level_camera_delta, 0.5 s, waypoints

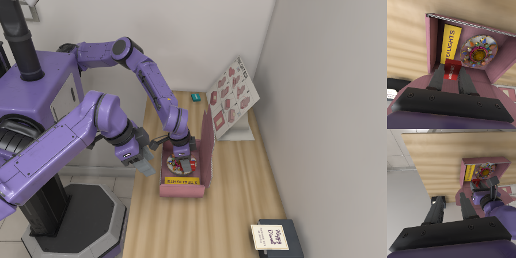R -67 559 454, 44 89 9, -19 0 98, 40. L 46 727 603, 24 97 2, -6 -1 100, 35. Base. Camera 840, 6 68 73, 100 -10 0

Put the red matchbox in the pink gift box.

R500500501 L507570486499503498497 B500500500
